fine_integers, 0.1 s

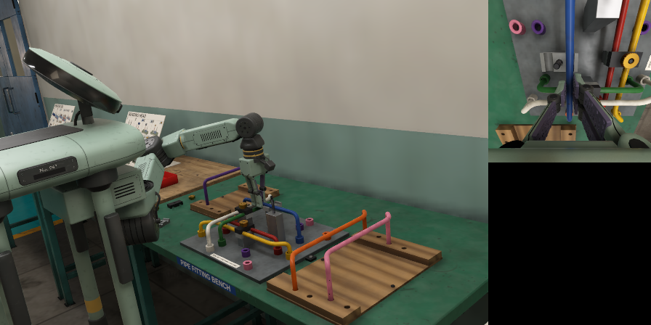R 631 -40 106, 0 0 -100, -100 0 0, 11. Base. Camera -290 -1213 652, 58 77 -27, 77 -62 -13
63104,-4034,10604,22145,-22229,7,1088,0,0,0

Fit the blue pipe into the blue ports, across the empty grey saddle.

63104,-4033,10613,22138,-22224,12,2588,3,0,0
